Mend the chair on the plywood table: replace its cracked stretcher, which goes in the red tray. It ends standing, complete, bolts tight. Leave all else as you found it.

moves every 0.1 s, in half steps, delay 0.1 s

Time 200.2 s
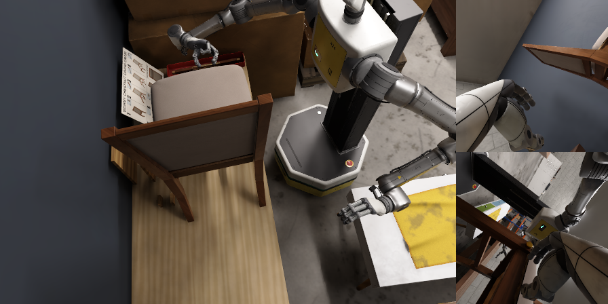C564 R441798508518499402598491518050t513518634i526584635m507584636r489544571e484796583 L570811329414526456530595498059t512487634i525411635m506411635r489411631e684785395

B566487501
B564488501
B560489501
B554490501
B547491501
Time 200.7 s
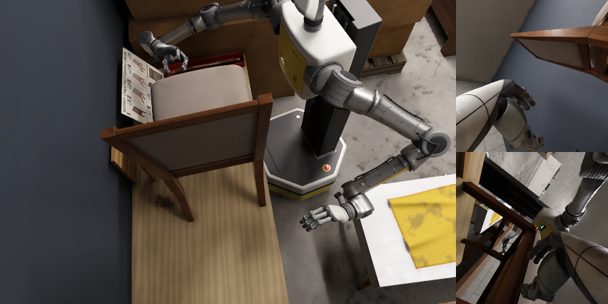C564 R407799502518499402598491518050t513518634i526584635m507584636r489544571e449796577 L537811323414527456530595498059t512487634i525411635m506411635r489411631e650785390

B539493500
B530495500
B520496500
R506496501 B510498500
hold
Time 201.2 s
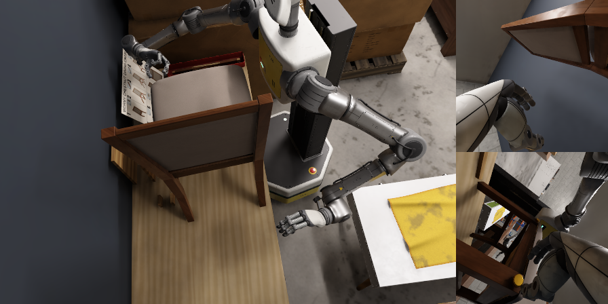C564 R388799498519499402598491519050t513518634i526584635m507584636r489544571e431796574 L518812320414527456530595498059t512487634i525411635m506411635r489411631e632785388

hold
hold
hold
hold
hold
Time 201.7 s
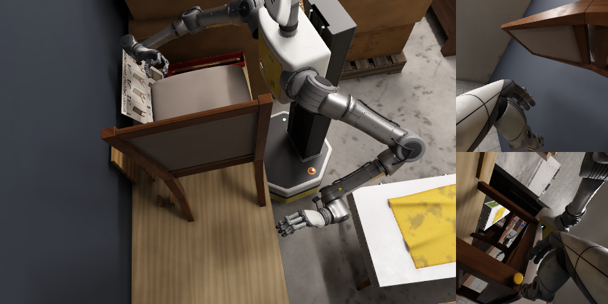C564 R388798499519499402598491519050t513518634i526584635m507584636r489544571e430796574 L518811320414526456530595498059t512487634i525411635m506411635r489411631e631785387

hold
R508498475
R511498453
R507498463502500500500
hold
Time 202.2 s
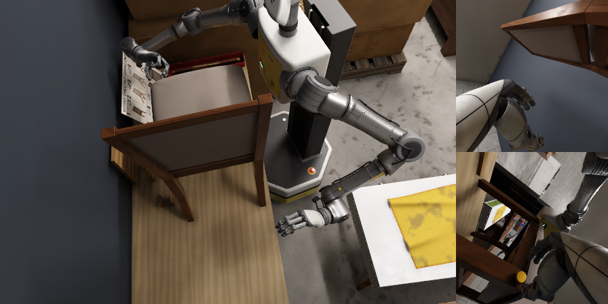C564 R389798494519499402598491519050t513518634i526584635m507584636r489544571e430797572 L518811320414526456530595498059t512487634i525411635m506411635r489411631e631785387

R502498500
hold
R502498498t500502500i500498500m500498500
R504498486t501505500i500495500m500494500
R508498473t501508500i500491500m500491500
